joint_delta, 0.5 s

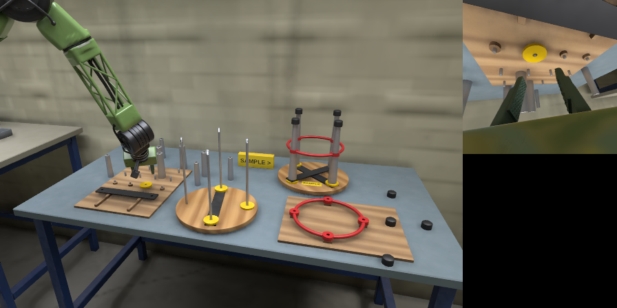R joints -8 53 104 68 39 -142, 857 248 63, 1 59 -81, -100 2 0, 55. Torso joints 655. Base. Camera 917 -925 584, 22 90 -37, 97 -25 -2

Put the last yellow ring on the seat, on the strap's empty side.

R500527495526492467500 B500500500
